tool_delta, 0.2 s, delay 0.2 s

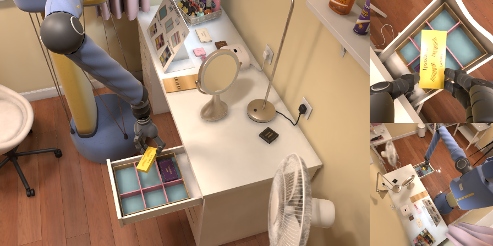R -129 1356 940, 14 97 -19, -89 20 41, 48, tips 0 -35 176, 15 36 178, -15 36 178. Base. Camera 1558, 1 77 63, 100 -2 0

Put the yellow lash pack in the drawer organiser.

R549573513475484458485t500521494i500482495m500481495 B500500500
